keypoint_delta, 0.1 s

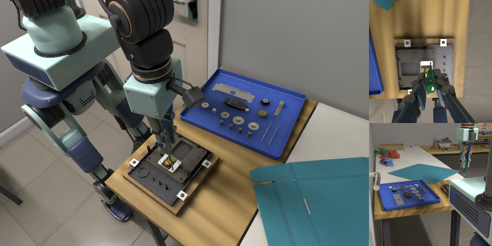R -65 423 320, 1 100 -1, -38 -1 -92, 16. Base. Camera 585, -5 75 65, 100 6 0

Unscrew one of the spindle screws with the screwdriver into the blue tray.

R500502499483500487514500514 B500500500
